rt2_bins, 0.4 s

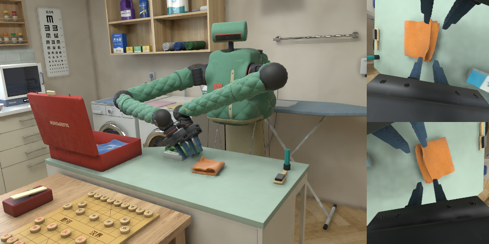R 738 108 872, -16 52 -84, 2 85 52, 27. L 645 105 866, 20 55 -81, 3 -83 -56, 27. Base. Camera 1869 916 1375, -79 -57 -24, -58 82 -5

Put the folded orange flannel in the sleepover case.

0 133 129 152 93 112 94 192 120 129 142 113 129 131 192 128 128 128
